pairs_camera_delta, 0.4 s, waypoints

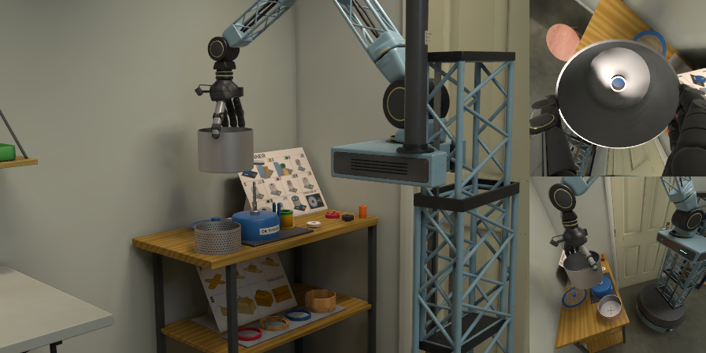R -134 -152 2318, 1 99 16, 24 -16 96, 152, tips 0 -106 168, 30 101 172, 0 105 169, -30 100 172. Camera 569, -2 -99 -15

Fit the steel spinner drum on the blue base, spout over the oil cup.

position x=+81 y=+6 z=+4 rotation rx=-0.5 ry=-17.5 rz=-3.1 thumb thumb_x=+0 thumb_y=+34 thumb_z=+13 index index_x=+0 index_y=-14 index_z=+6 middle middle_x=+0 middle_y=-19 middle_z=+9 ring ring_x=+0 ring_y=-17 ring_z=+7
